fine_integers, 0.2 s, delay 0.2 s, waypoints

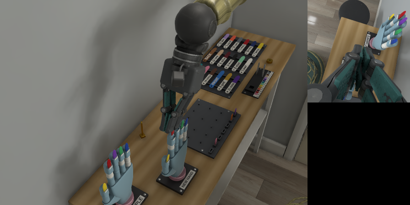R 463 417 257, -10 43 -90, 98 22 -1, 2. Camera 107 793 791, 55 -50 -67, -70 -72 -3
46266,41692,25688,-17195,-21495,-3950,158

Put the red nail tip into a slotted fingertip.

46174,41522,24796,-17107,-21550,-3931,0
